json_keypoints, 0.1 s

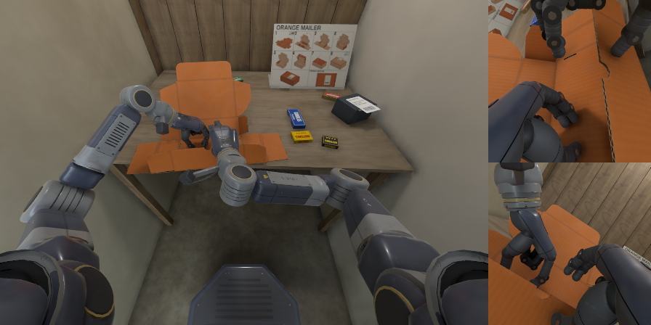R 499 92 79, 62 23 -75, 74 14 66, 53, tips 15 15 124, 24 83 125, 7 83 125, -10 40 66, -21 39 59. L 556 174 17, 1 0 -100, -49 87 -1, 24, tips 11 -27 123, 23 -66 125, 6 -67 125, -10 -41 62, -22 -40 56. Base. Head 0 50. Camera 108 0 444, 64 0 -76, 0 -100 0
{"right": {"points": [424.0, 63.7, 168.6, 471.6, 86.8, 54.8, 525.7, 96.7, 102.9], "thumb": [14.7, 14.7, 123.9], "index": [24.3, 83.0, 125.3], "middle": [6.7, 82.7, 124.9], "ring": [-9.9, 40.0, 65.8], "little": [-21.5, 39.1, 59.5]}, "left": {"points": [555.2, 174.0, 137.0, 545.1, 192.8, 16.9, 566.6, 154.3, 17.1], "thumb": [11.2, -27.4, 123.4], "index": [23.3, -65.9, 125.0], "middle": [6.1, -67.0, 124.6], "ring": [-9.8, -40.9, 61.6], "little": [-21.7, -39.9, 56.0]}, "base": [0.0, 0.0, 0.000], "head": [0.001, 0.870]}

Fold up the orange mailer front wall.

{"right": {"points": [403.7, 47.3, 179.7, 438.3, 71.2, 60.4, 499.7, 89.4, 108.8], "thumb": [16.3, 7.4, 124.4], "index": [24.3, 83.2, 125.3], "middle": [6.0, 82.1, 125.0], "ring": [-10.8, 40.1, 66.1], "little": [-20.6, 39.0, 59.8]}, "left": {"points": [555.3, 174.2, 125.6, 544.1, 193.4, 5.5, 566.0, 154.5, 5.6], "thumb": [14.7, -28.1, 123.3], "index": [23.1, -66.7, 125.5], "middle": [6.1, -66.9, 124.7], "ring": [-9.8, -40.9, 60.9], "little": [-21.5, -39.9, 55.8]}, "base": [-0.1, 0.0, 0.000]}
